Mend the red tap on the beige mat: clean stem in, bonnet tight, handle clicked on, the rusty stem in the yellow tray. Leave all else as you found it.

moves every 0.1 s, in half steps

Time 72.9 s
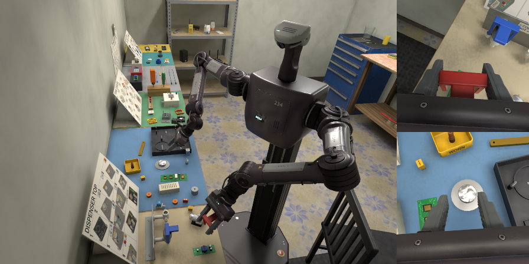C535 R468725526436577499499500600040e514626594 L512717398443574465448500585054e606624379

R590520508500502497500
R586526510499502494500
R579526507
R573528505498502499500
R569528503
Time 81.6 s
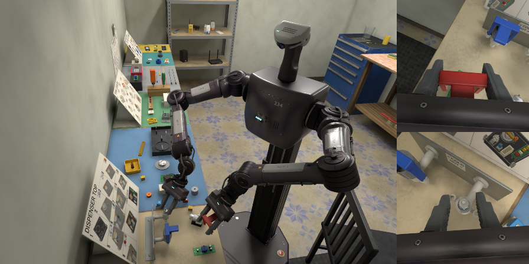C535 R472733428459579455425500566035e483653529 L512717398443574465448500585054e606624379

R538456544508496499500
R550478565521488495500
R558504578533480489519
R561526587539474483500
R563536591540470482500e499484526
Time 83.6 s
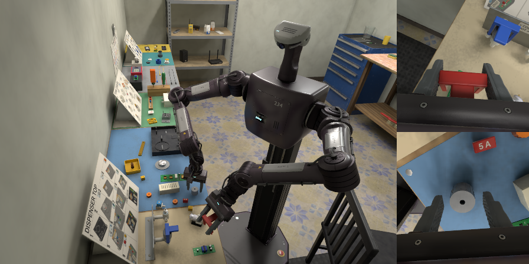C535 R504754477500600500402500520054e484653538 L512717398443574465448500585054e606624379

R504534501500500500460
R506520499500500500460
R503508500500500500460
R504502498500500500460
R504502498500500500464
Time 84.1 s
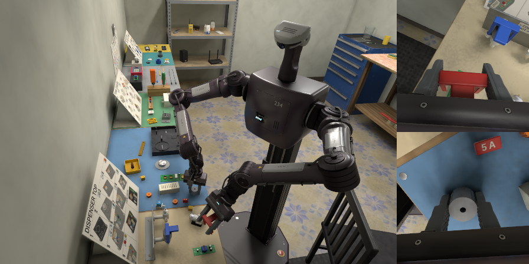C535 R504758477500600500402500519034e484655537 L512717398443574465448500585054e606624379

hold
hold
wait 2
R503480500
R503460500e493474520
R504444501e492468521
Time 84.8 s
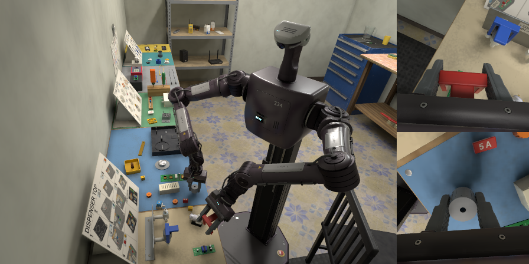C535 R504752477500600500402500519034e484653538 L512717398443574465448500585054e606624379

R504436498e492468521
R494420484500492500500e490460510
R483410468502484501500e484442491
R469416444502472501500e480424469
R456430424500460500500e485416448
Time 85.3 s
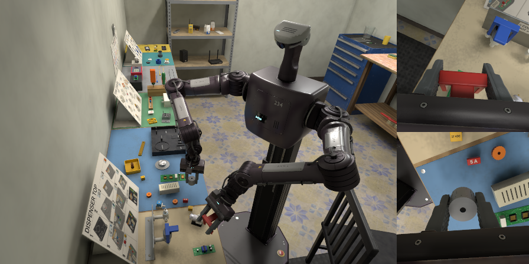C535 R498730468499600500400499503034e480640533 L512717398443574465448500585054e606624379

R445450412501452498500e493428441
R441470407500448500500e500458434
R439484406500446500500e507476431
R438492404499446502500e514470424
R436492403499446502500
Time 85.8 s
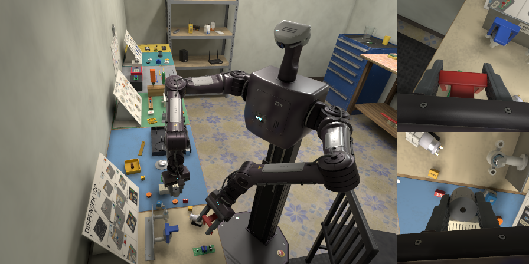C535 R481723441500600500411500454034e482626510 L511717398443574465448500585054e606623379

R440492408499448502500
R459508434499462502500
R478524462499478502500
R494522488
R500508500499498502500
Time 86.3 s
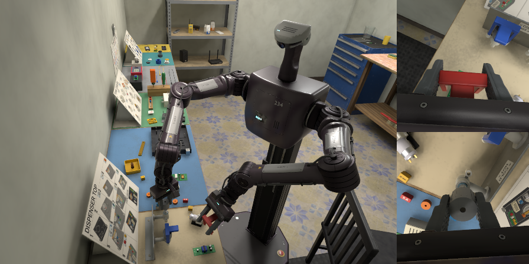C535 R472726429500600500425500434034e488626494 L512717398443574465448500585054e605623379

hold
hold
R504516501500488500500
R504532501500474500500
R504538501502456501500
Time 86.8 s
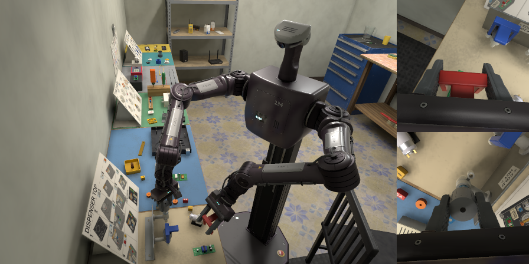C535 R472730429500600500435500424034e488628493 L512717398443574465448500585054e606623379

R503534500500444500500
R503526500500454500500
R503520500500472500500
R504520501500488500500
R504518501
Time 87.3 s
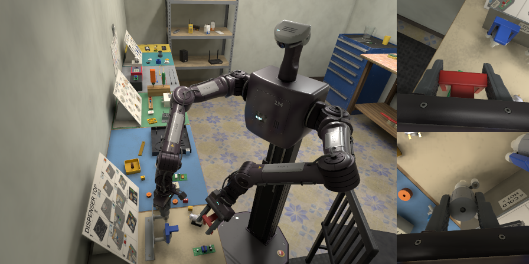C535 R472737429500600500461500408034e490630491 L512717398443574465448500585054e605623379

R503512502
hold
hold
hold
R503504502500532500500
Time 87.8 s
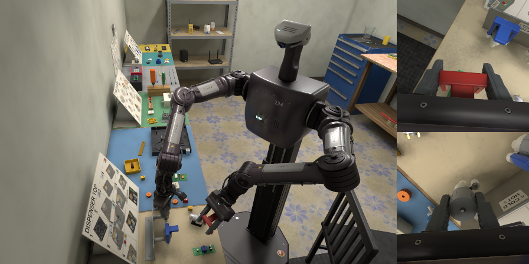C535 R472737429500600500458500409034e490630490 L512717398443574465448500585054e605623379

R503504502500568500500
R503504502500590500500
R503504502500602500500
R503504502500606500500
R503504502500608500500
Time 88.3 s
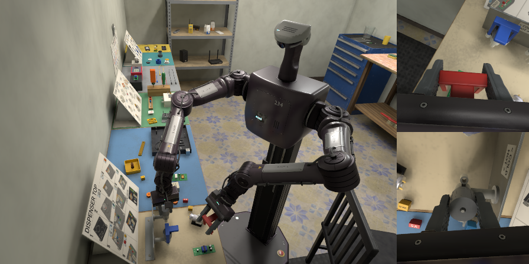C535 R472737429500600500403500475034e490636492 L512717398443574465448500585054e605623379

R504504501500608500500
R504504501500606500500
R504504501500606500500
R503504502499608502500
R504504501499608502500
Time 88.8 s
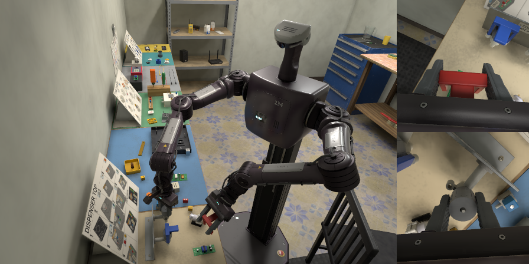C535 R472738429500600500427500568034e490642494 L512717398443574465448500585054e605623379

R504504501500606500500
R504504501500606500500
R504504501499608502500
R504504501500608500500
R504504501500606500500
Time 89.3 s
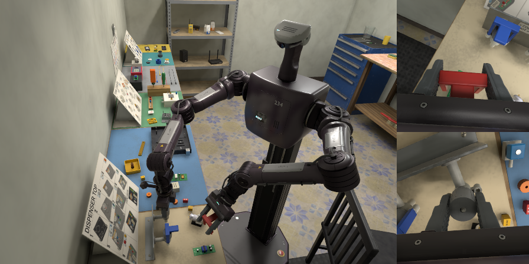C535 R472738429500600500518500598034e491648495 L512717398443574465448500585054e605623379

R504504501499606502500e495508507
R504504501500606500500
R504504501500606500500e497500505
R504504501499608502500
R504504501499608502500e495502504
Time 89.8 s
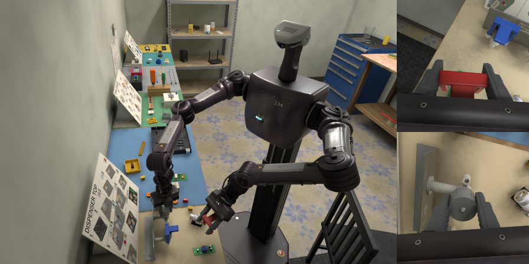C535 R472738429500600500592500538034e491649496 L512717398443574465448500585054e606624379

R504504501500608500500
R504504501500606500500e497502505
R504502501499606502500
R504502501499606502500e495500504
R503502500500606500500
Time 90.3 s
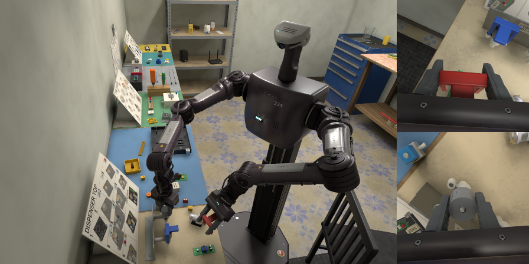C535 R472738429500600500582500443034e490649496 L512717398443574465448500585054e606624379

R503502500500594500500e498500503
R503502500502576501511
R503502500502544501500
hold
hold
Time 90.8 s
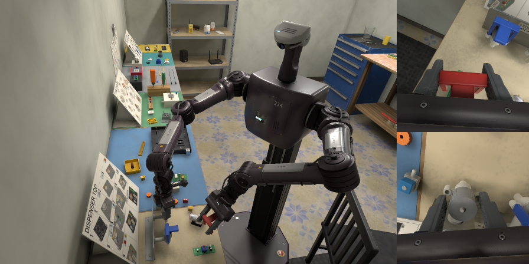C535 R472738429500600500548500413045e491649495 L512717398443574465448500585054e606624379

R504502501500496500500
R506500502500468500500
R503500502500436500500
R503498500500414500500
R503500500500402500500e493478503
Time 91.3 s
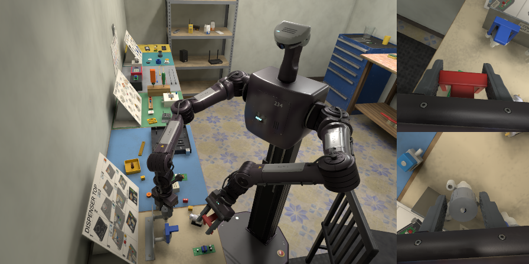C535 R472738429500600500586500448045e490648495 L512717398443574465448500585054e606624379

R504500501500396500500
R504500501500396500500
R504500501500396500500
R504500501500396500500
R503500500500398500500
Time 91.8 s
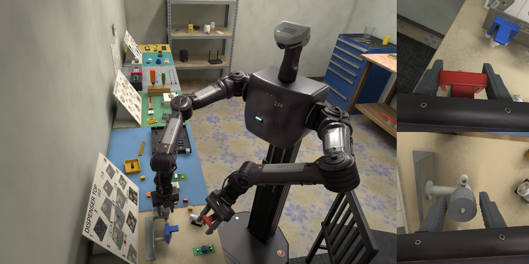C535 R472738429500600500590500544045e490642494 L512717398443574465448500585054e606624379

R503500500500398500500e497478498
R504500501500396500500
R504500501500396500500
R504500501500398500500
R503500500500398500500
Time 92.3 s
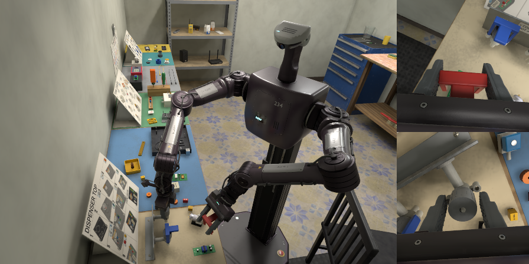C535 R472738429500600500513500599045e490636492 L512717398443574465448500585054e606624379

R503500500500396500500
R504500501500396500500e500474493
R504500501500398500500
R502500501499398502500e496490502
R503500500500396500500e498502506
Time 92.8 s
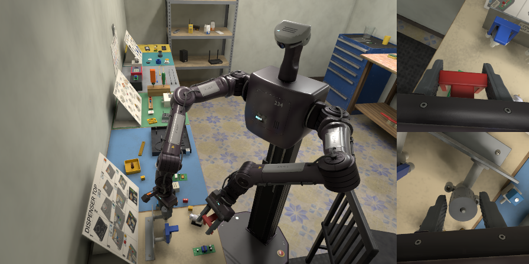C535 R472738429500600500424500565045e491630490 L512717398443574465448500585054e606623379

R504502501500396500500e495504507
R504500501500396500500e494502505
R502500501500398500500e495502507
R503500500500396500500e495504504
R504500501500400500500e494508508
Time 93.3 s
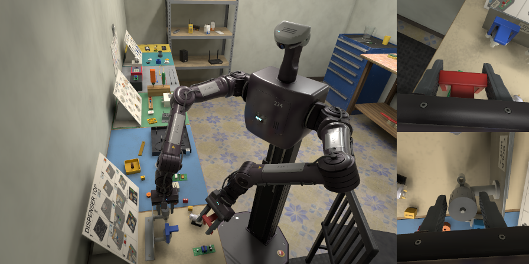C535 R472738429500600500404500472045e491629490 L512717398443574465448500585054e606624379

R504500501500412500500e494508508
R503502500500430500460
R503500500500458500460e495506504
R504500501502484501460
hold
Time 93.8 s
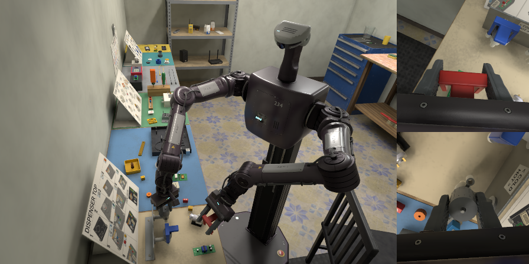C535 R472738429499600500425500434034e491629490 L512717398443574465448500585054e606624379

R504500501500500500463
R504500501
hold
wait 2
R504500501500532500500
R504500501500566500500
